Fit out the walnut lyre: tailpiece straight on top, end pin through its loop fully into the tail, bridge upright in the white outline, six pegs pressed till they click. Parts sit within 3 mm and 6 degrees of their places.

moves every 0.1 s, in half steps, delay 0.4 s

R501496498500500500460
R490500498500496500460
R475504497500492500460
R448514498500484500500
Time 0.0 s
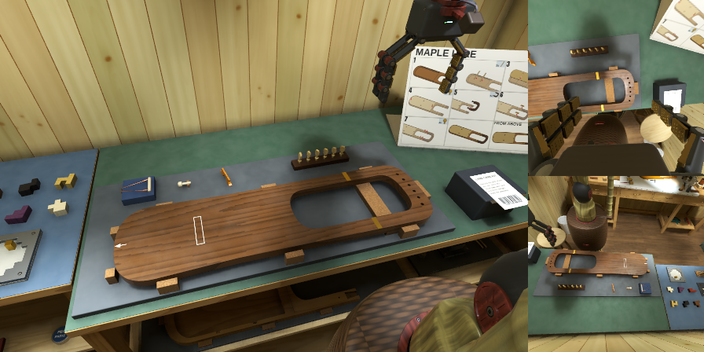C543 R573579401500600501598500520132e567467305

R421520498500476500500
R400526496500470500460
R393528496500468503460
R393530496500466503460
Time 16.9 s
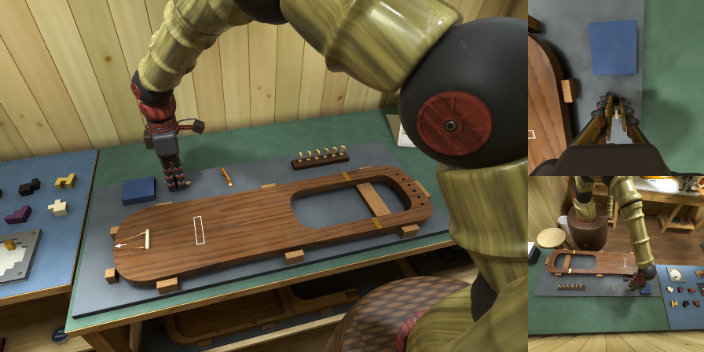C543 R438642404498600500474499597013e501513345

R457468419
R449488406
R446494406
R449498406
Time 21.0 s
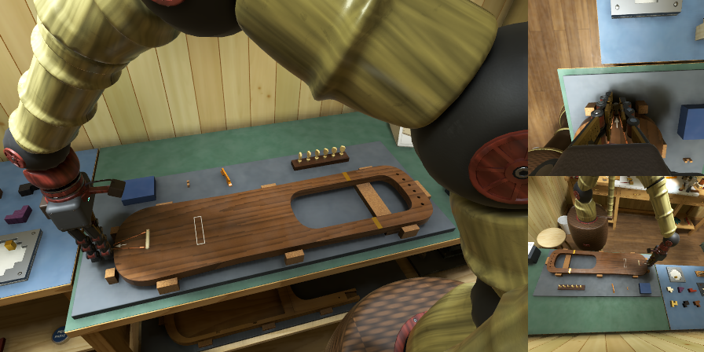C543 R411640348499600501474499597013e489506315

hold
hold
hold
R496496495
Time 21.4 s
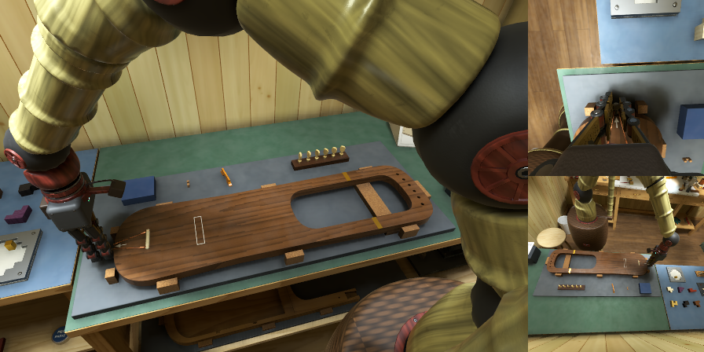C543 R411640348499600501474499597022e489506315

R483496493
R473496493
R469496495
R477498506
R491500520
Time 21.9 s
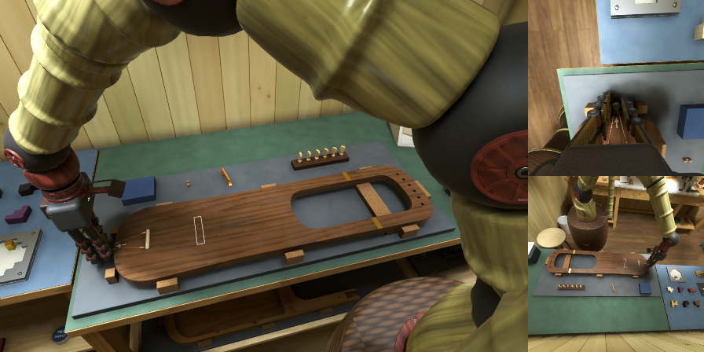C543 R410640347499600501474499597022e488507315

R506498523
R519496515
R521496505
R517498500
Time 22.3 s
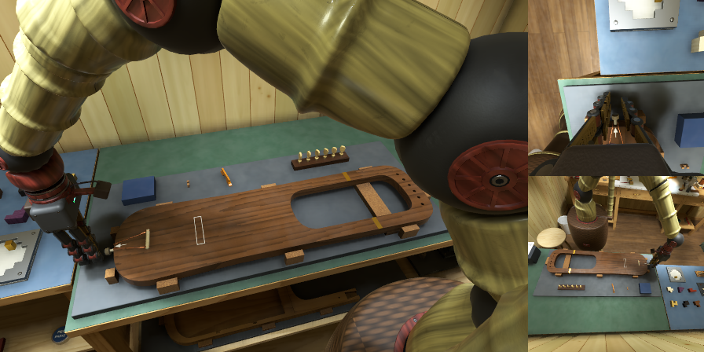C543 R404640348499600501474499597022e485510316

R510498500
hold
hold
hold
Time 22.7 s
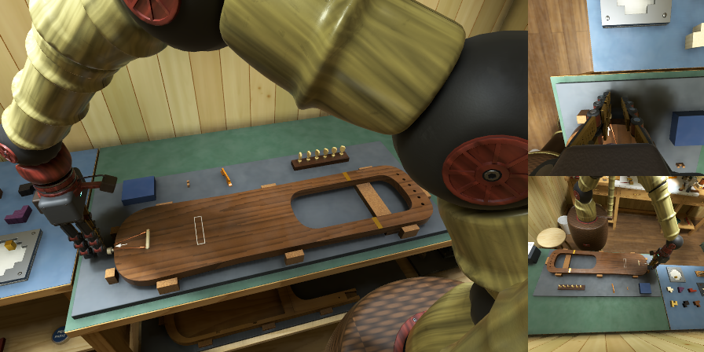C543 R406640351498600501474498597022e487509317

R501496496
R493492495
R491470496
R497450498500500500500
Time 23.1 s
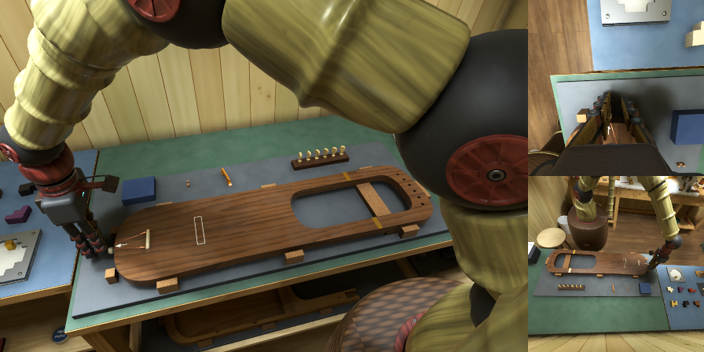C543 R406640351498600501475498597022e487509317

R508442506500506500500
R523450519500512500500
R543466537500524500500
R558480550498534499500
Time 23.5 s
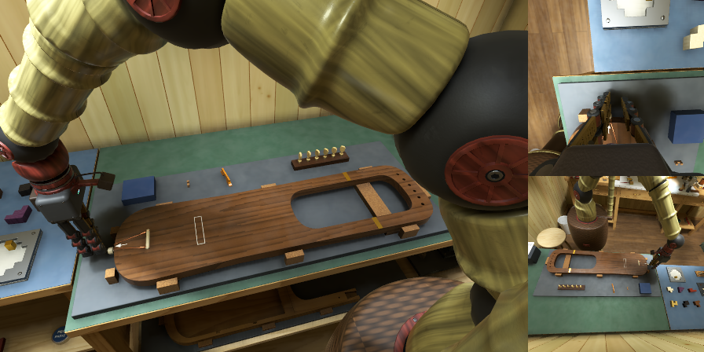C543 R405635351499600501475499597022e487507316

R566492559498538499500
R568494560500538500500
R569498558500540500500
R569496558500540500500
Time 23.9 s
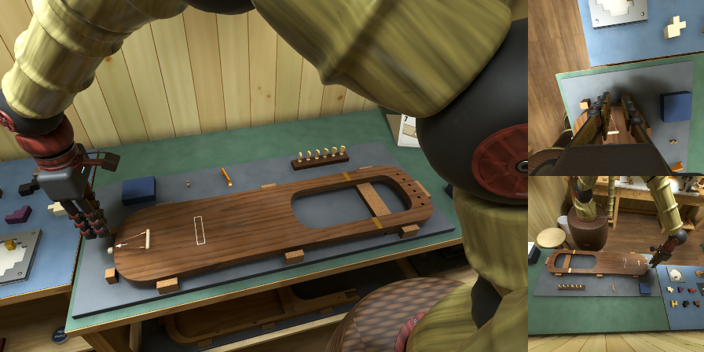C543 R413628358499600501491499600022e493502319

R568496560501540498500
R568496560501538498500
R566496559501538498500
R568496560500540500500
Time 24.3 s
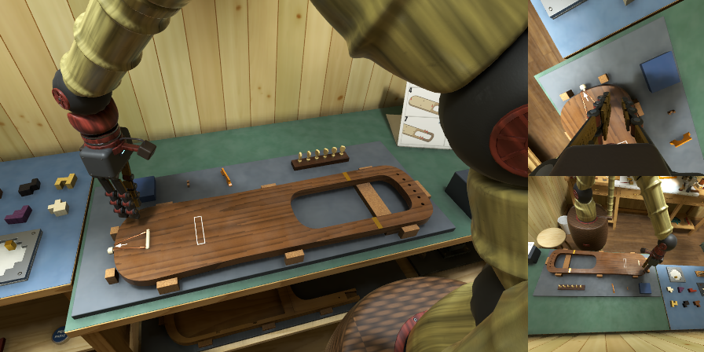C543 R428628373498600500523500597022e501499325

R569496558500540500500
R569498558500540500500
R568496560501538498500
R568496560501538498500
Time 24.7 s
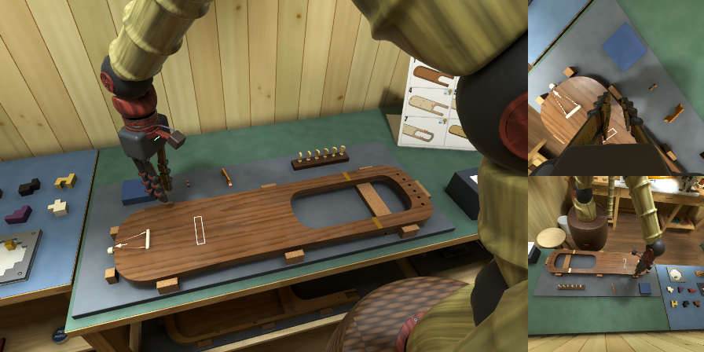C543 R442628386498600500550501587022e508497331

R566496559500540500500
R566498559500540500500
R564508555501536498500
R554516548501530498500
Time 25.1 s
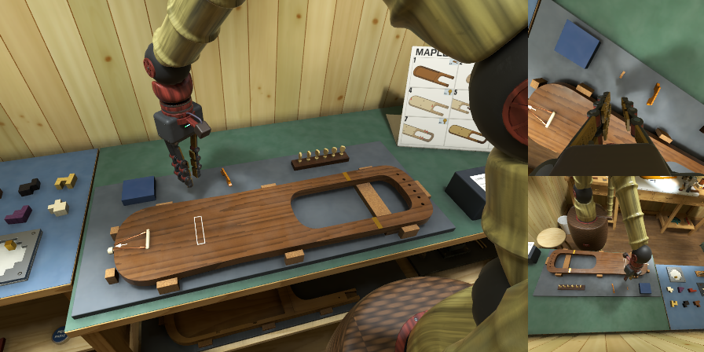C543 R455628398499600500570501572022e514496337

R537524531500522500500
R522526518500512500500
R511522505
R504514501503502500500
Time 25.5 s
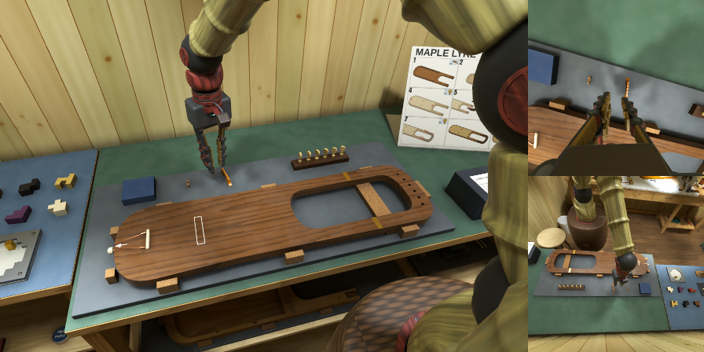C543 R468631411499600500587501549022e520498343

R502508497
hold
hold
R503498500
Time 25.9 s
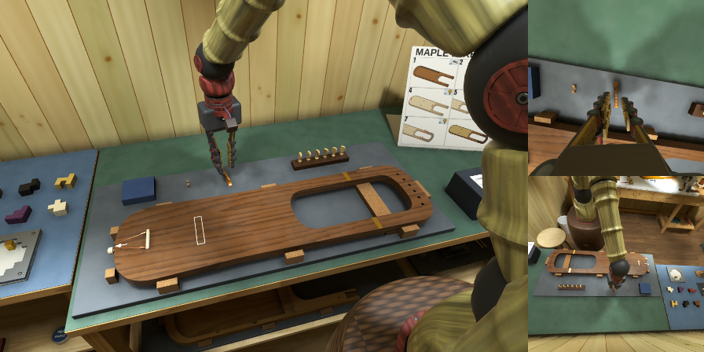C543 R470636412499600500589501545022e520501346

hold
hold
R501504498
R501514498498500499500
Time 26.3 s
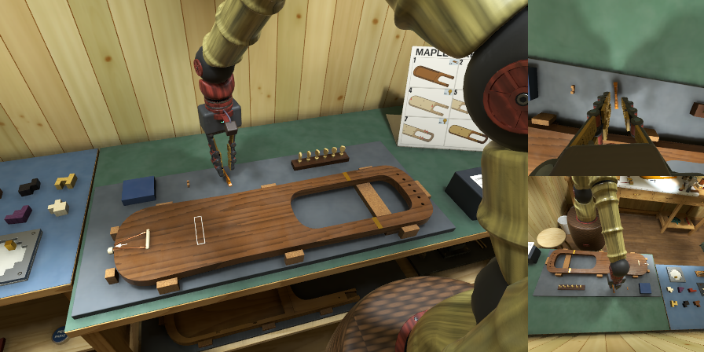C543 R470636412499600501589501545022e520501346

R501524498
R503524500
R504520498
R503512500
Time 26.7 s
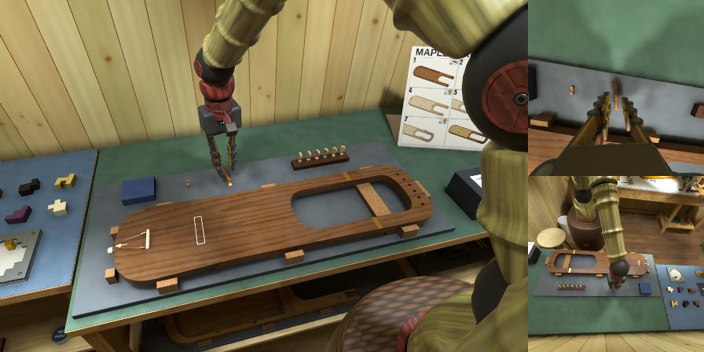C543 R470638412499600500589501545022e519502347

R501504498
hold
R501496498502500501478
hold
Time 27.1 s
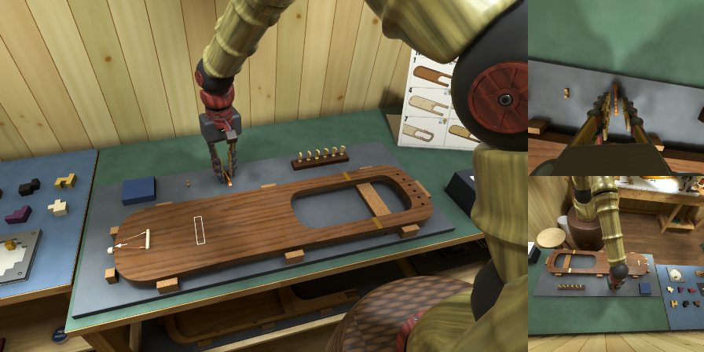C543 R470643413500600500589501545022e518505349

hold
hold
hold
hold
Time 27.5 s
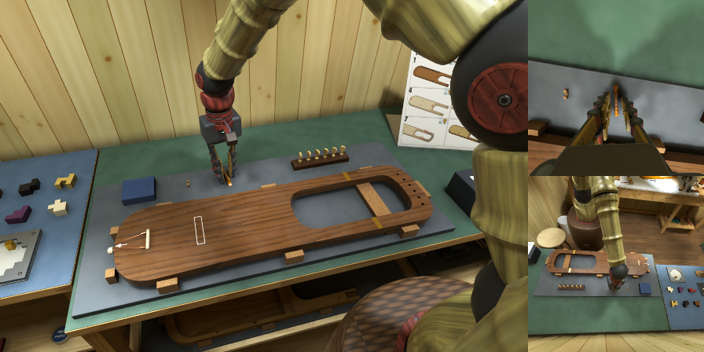C543 R470644412499600500589501545022e518505349

hold
hold
hold
hold
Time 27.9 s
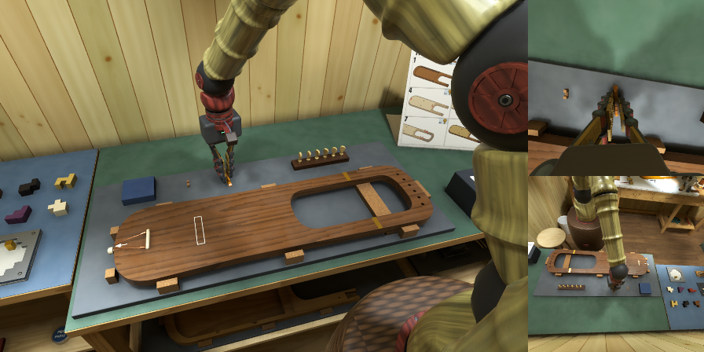C543 R470644413499600500589501545007e518505349

hold
hold
R504480498
R502462494
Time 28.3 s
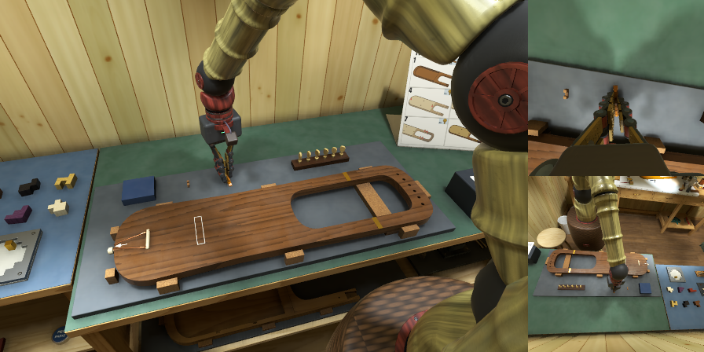C543 R470644413499600500589501545006e518505349

R498438479500502500500
R495430455498504499500
R489442429500508500500
R484468404498512499500
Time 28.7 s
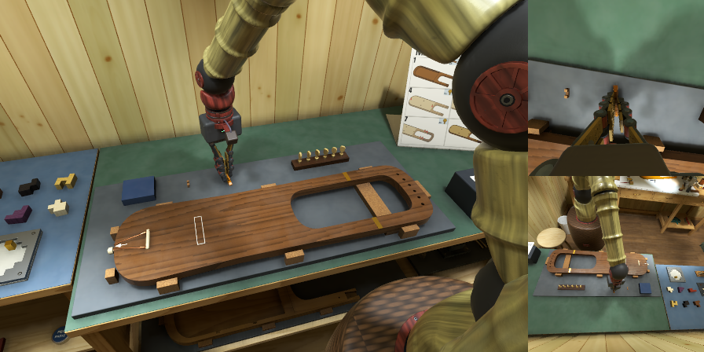C543 R470640412499600501589501545006e519503347

R482488393498512499500
R479494393498512499500
R482498393497512500500
R484498394499512502500
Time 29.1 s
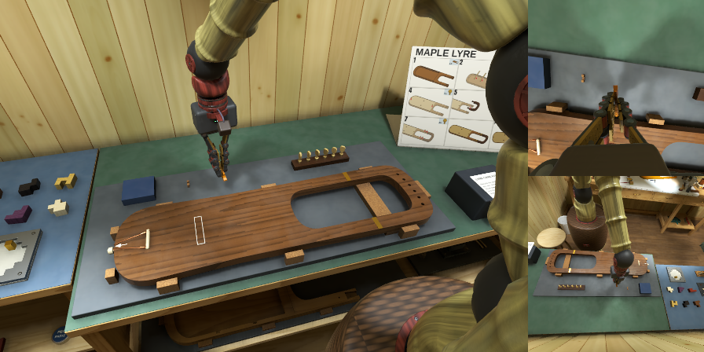C543 R467630398499600501592500540006e521493336

R485498402499512502500
R486500415499510502500
R489502439497508500500
R493504461
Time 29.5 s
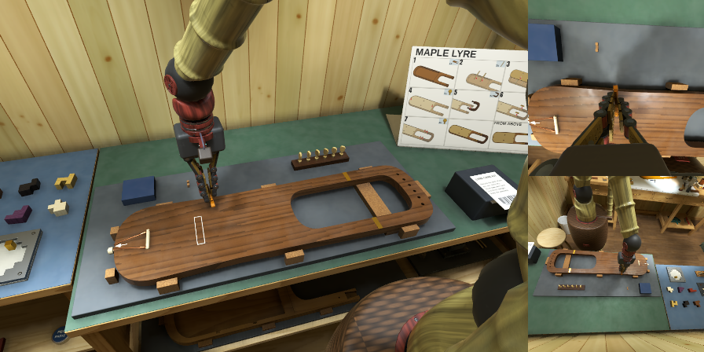C543 R463630373499600501595500531006e520488325

R498506479
R501506488500502500500
R503504495
R503502495
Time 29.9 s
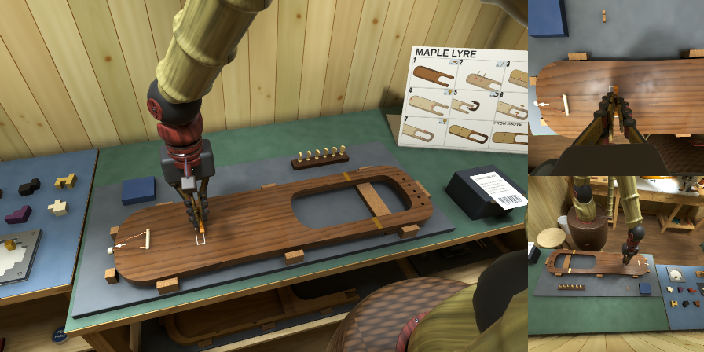C543 R460631362499600500596501526006e519486318

R502500497
hold
hold
R503502500
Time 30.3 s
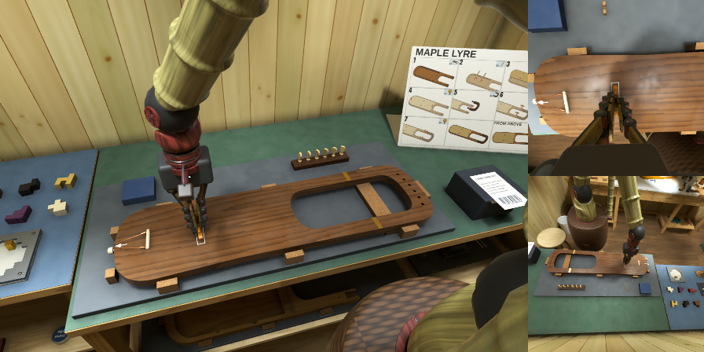C543 R460632361499600500597500526006e519487318

R501506498502500501500
R501508498
R501504498502500501510
Re485502511
R503500500
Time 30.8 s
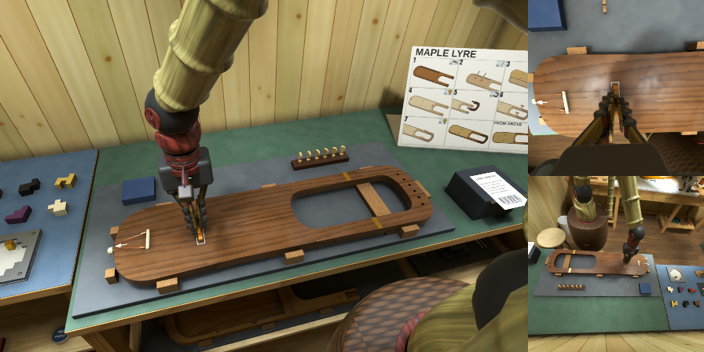C543 R460633361499600500597500526006e518487318

hold
R501498498
hold
hold
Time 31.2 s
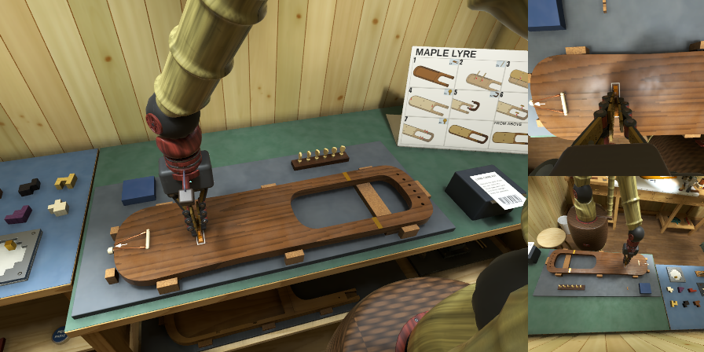C543 R460635361499600501597501526008e517487319

hold
R503480500
R505464503
R520454517
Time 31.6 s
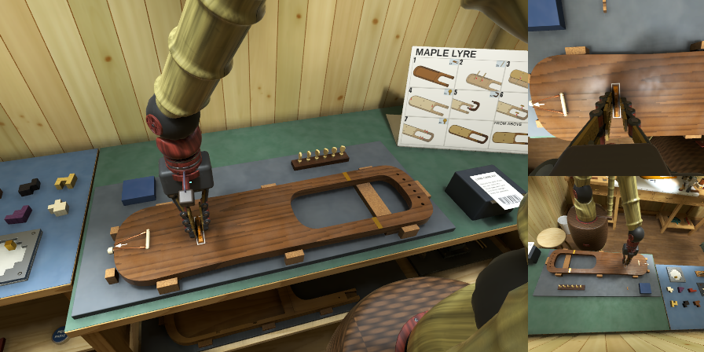C543 R460635361499600501597501526016e517487319

R541458536498500499497
R559470558
R573484573500502500500
R579494579500502500500
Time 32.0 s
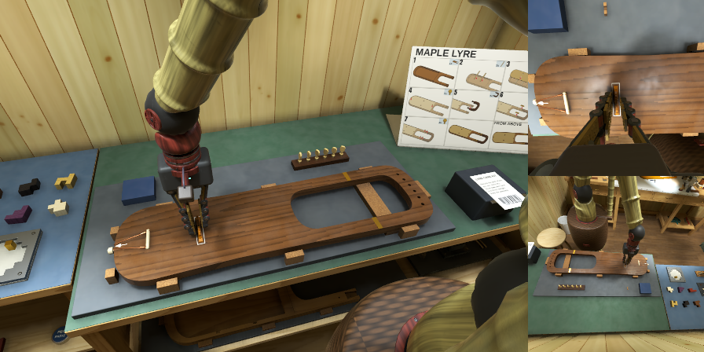C543 R460630361499600501597501526016e521485318

R579496579
R580496578
R580496578501502498500
R582498579
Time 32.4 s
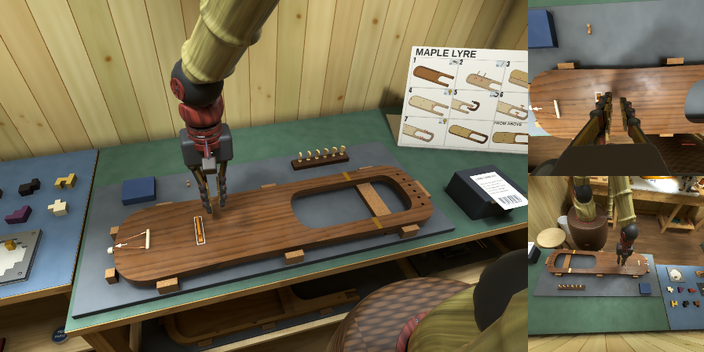C543 R473626375498600500597501525013e528483323

R580498580
R580498580
R579498579
R580498578501502498500
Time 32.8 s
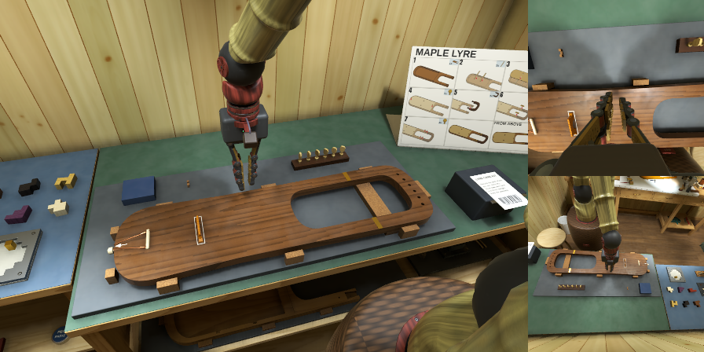C543 R492625394499600499597502524013e535484331

R579498579
R575502571
R563508561
R544514543
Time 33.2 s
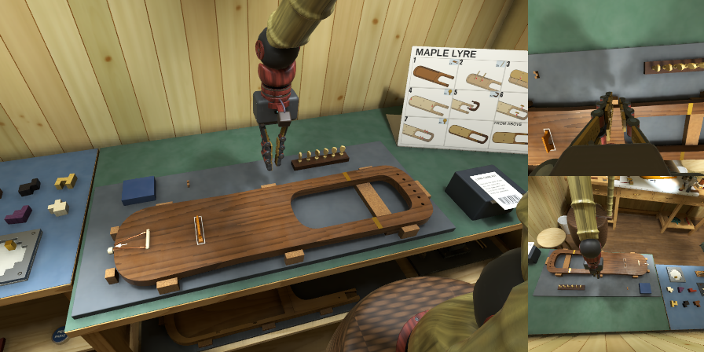C543 R508625411499600499597501523013e541487340

R526516523
R511514508
R504512501
R503506500
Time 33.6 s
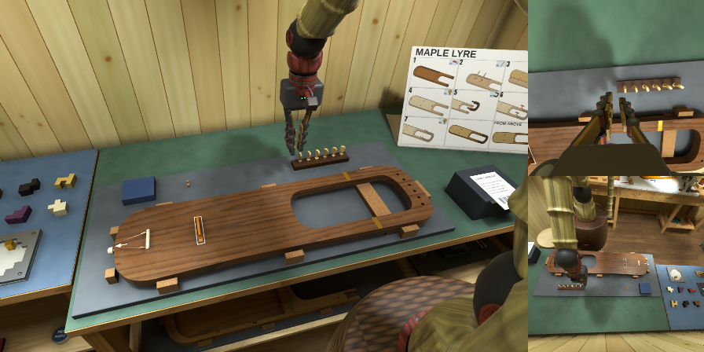C543 R521628425499600499597501523013e546491348

R503502500
hold
hold
hold
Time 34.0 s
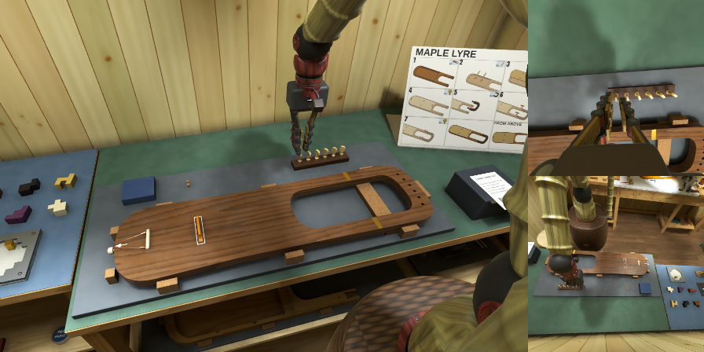C543 R522631426499600500597501523013e546493350

R502506497
R502514497502498501500
R502518497
R503516500
R503516500
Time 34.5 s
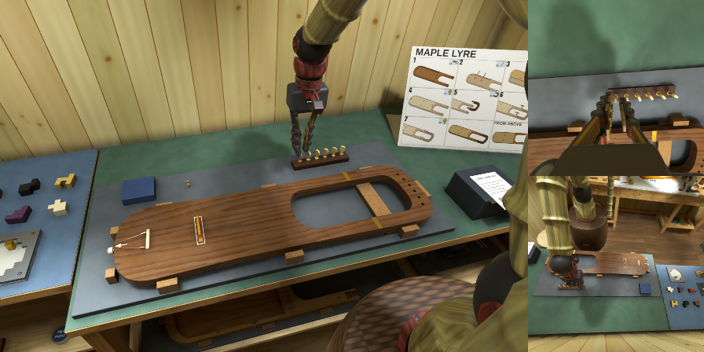C543 R522631426500600500597500523013e546493351

R501512498
hold
R502498497
R504496498500498500487
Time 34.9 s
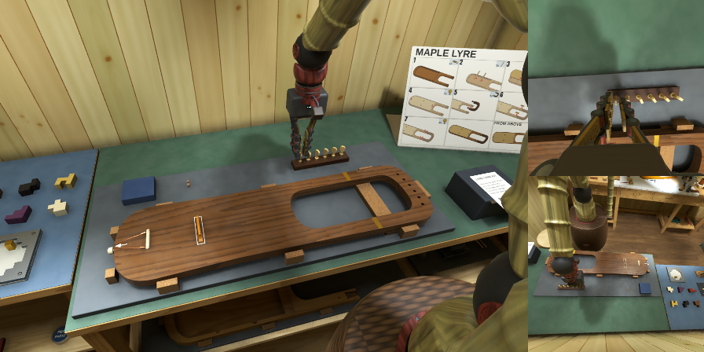C543 R522636426499600501597501524013e545495352

hold
R503498500500500500500
R501498498
hold
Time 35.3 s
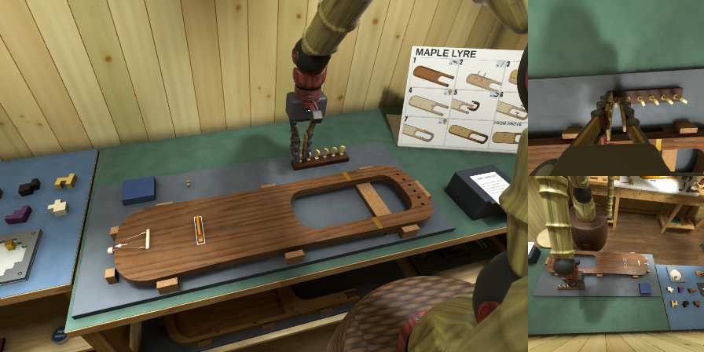C543 R522637426499600501597501524013e545496353

hold
hold
hold
hold
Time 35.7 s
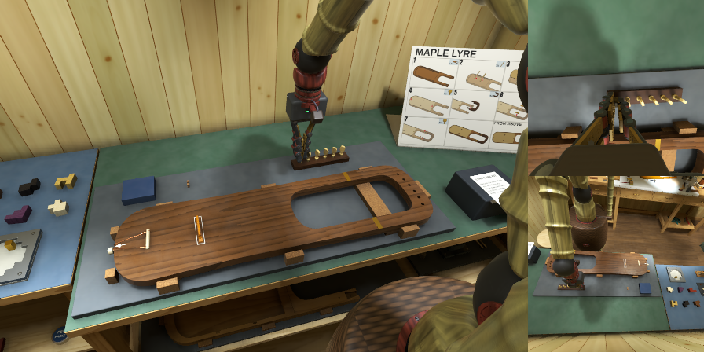C543 R522637426499600500597501524004e545496353

hold
R503480500
R504460498
R514438490500494500500
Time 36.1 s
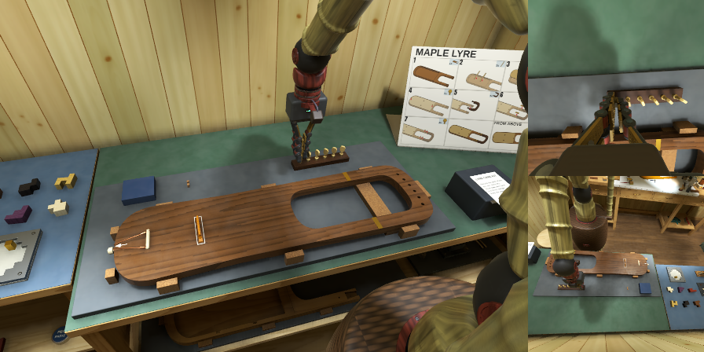C543 R522637426499600500597501524004e545496353

R525430481500486500500
R541444473500474500500
R554468465498466499500
R562490460498462499500
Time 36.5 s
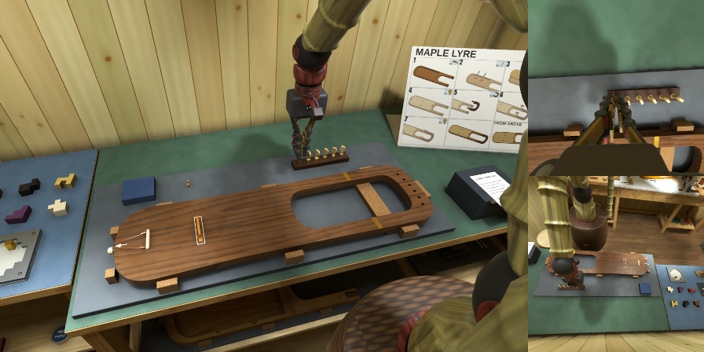C543 R522632426499600501597500525004e546492349

R562496460500462500500
R562498460500460500500
R562496460498460499500
R561496457498462499500
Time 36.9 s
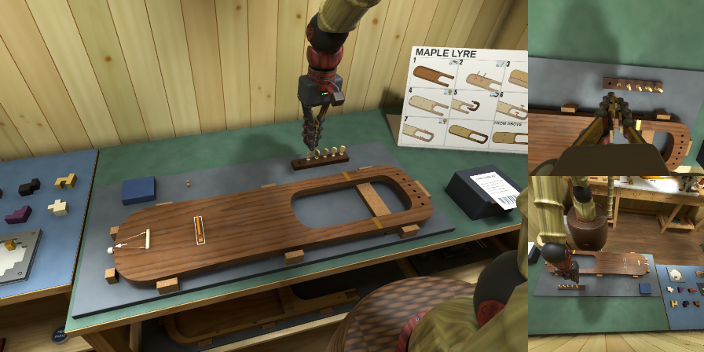C543 R533623419499600501588500547004e552485341

R563496459500462500500
R562496460500460500500
R560498459500460497500
R560498459500462497500
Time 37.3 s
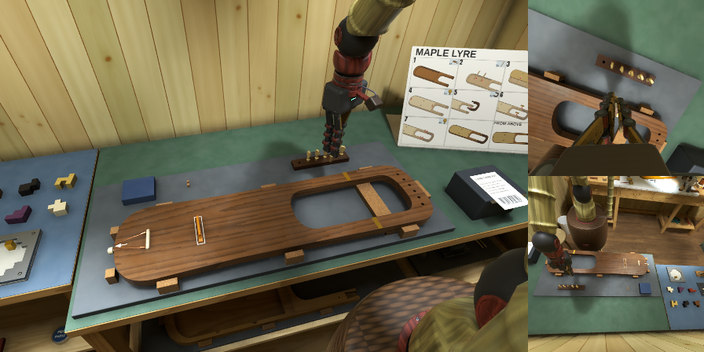C543 R544623412499600500574500568004e558482335

R560498459500462500500
R562496460500460500500
R561498457500460500500
R560498459501460498500
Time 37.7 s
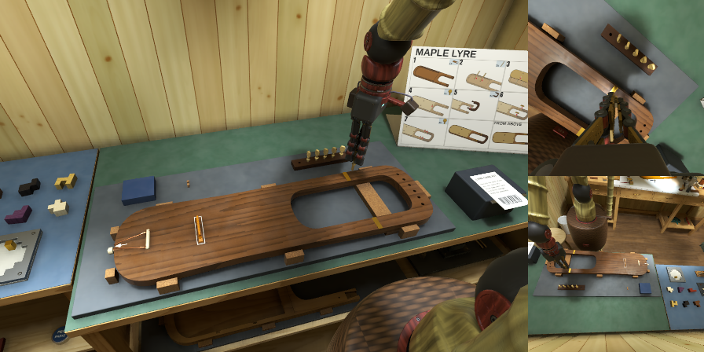C543 R559623403500600501548500587004e564479329

R560498459500462497500
R560496459498462499500
R559496461500460500500
R556498461500462500500
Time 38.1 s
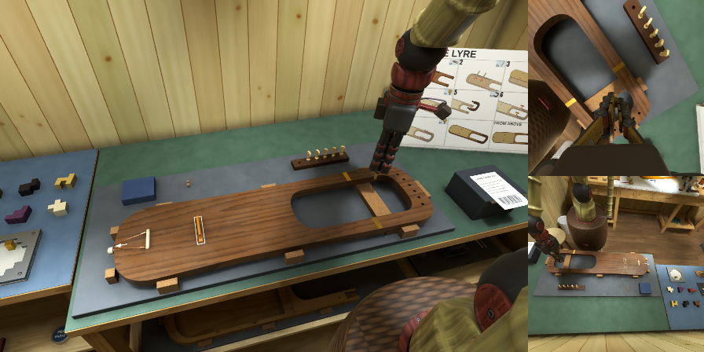C543 R572623395499600501521499598004e569477323

R554500465500466497500
R542500471500472497500
R529504479501480498500
R519504487500486500500
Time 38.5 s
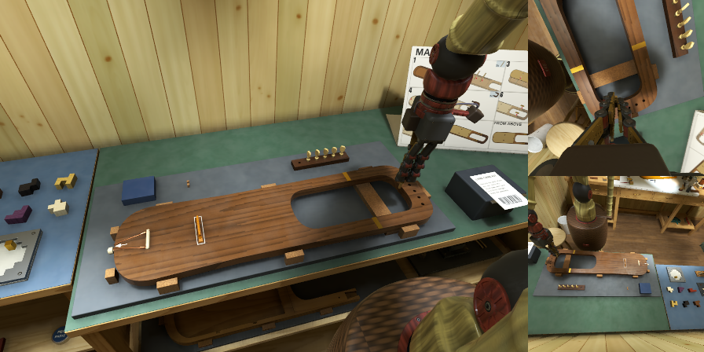C543 R583623387499600501496499600004e573475318

R512506489498490499500
R507508493
R503508495
R502504497
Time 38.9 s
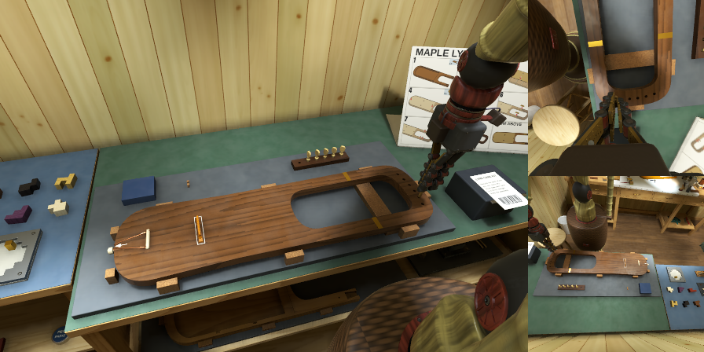C543 R591624382499600501478499598004e575475317

R500502497
hold
hold
hold
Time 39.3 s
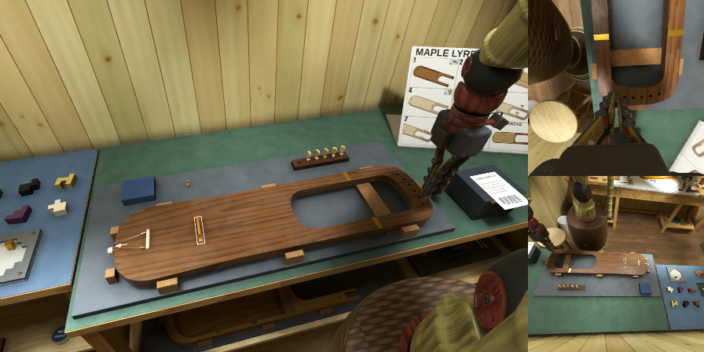C543 R593626381500600500475500597004e576476318

hold
hold
R498498499
hold
hold
R500498497
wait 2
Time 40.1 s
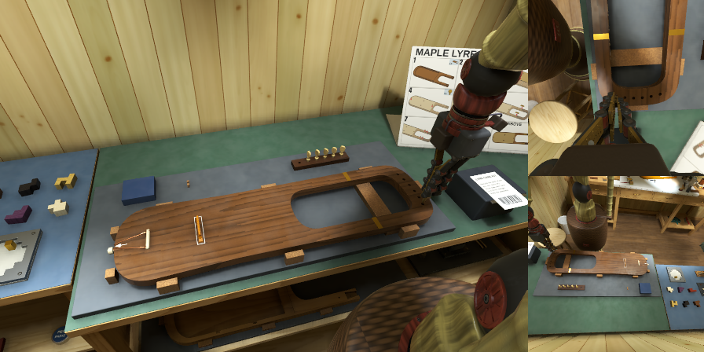C543 R593627381500600500475500597004e576476318

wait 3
R501500498502498501500
R504506498
R504510498
R501514498
R501520498
R500526497
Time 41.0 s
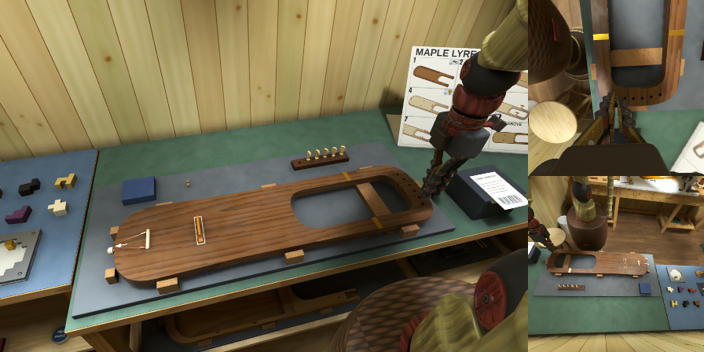C543 R593628381499600501474499597004e576476319

R500528497
R500524497
R500518497
R500516497
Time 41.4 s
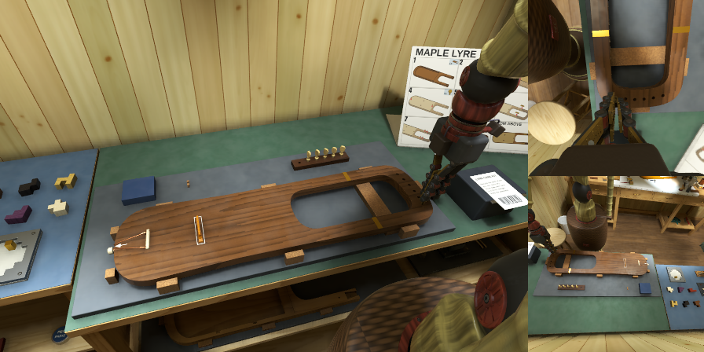C543 R593632381499600501474499597004e577478322

hold
hold
R500508497
R500500497500500500510
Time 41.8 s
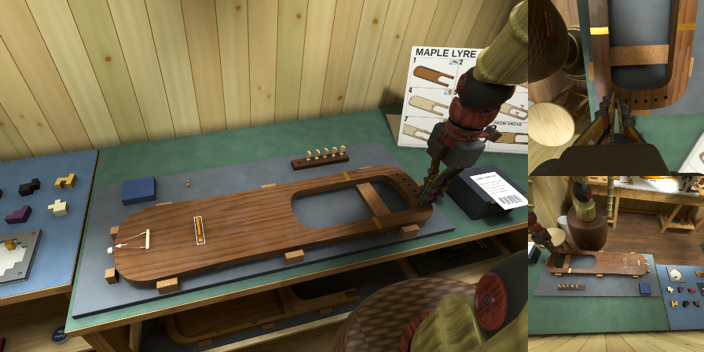C543 R593633381500600501474499597004e577479324

R500498497500500500503
hold
hold
hold
hold
